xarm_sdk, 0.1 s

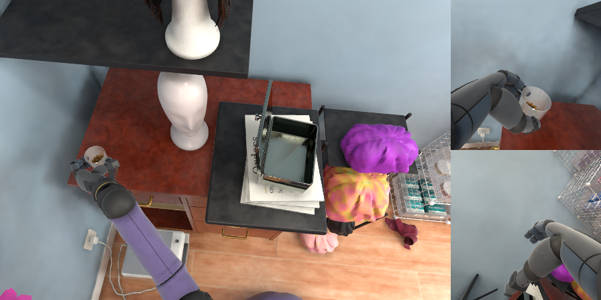R 494 -164 1123, 71 71 1, 70 -70 -10, 83, tips 17 -11 104, 26 92 107, 7 92 107. L 557 671 887, 81 16 -57, 19 -98 0, 43, tips 15 -8 106, 26 -67 106, 7 -67 106. Camera 273 307 1601, 45 1 -89, 9 -100 3
right.set_servo_cartesian([493.6, -164.2, 1122.6, -84.5, -83.9, -50.6])
right.set_gripper_position(850)
right.move_thumb(16.7, -10.8, 104.2)
right.move_index(26.3, 91.8, 106.6)
right.move_middle(7.2, 91.8, 106.6)
left.set_servo_cartesian([557.0, 671.3, 887.1, 179.9, -55.5, 11.2])
left.set_gripper_position(446)
left.move_thumb(15.4, -7.8, 105.7)
left.move_index(26.3, -66.7, 106.3)
left.move_middle(7.2, -66.7, 106.3)

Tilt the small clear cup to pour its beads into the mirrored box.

right.set_servo_cartesian([493.5, -164.2, 1122.5, -84.1, -83.9, -51.0])
left.set_servo_cartesian([556.6, 666.9, 887.6, 179.9, -55.5, 11.0])
left.set_gripper_position(291)
left.move_thumb(19.4, -22.8, 104.7)
left.move_index(26.3, -56.7, 104.3)
left.move_middle(7.2, -61.5, 105.3)
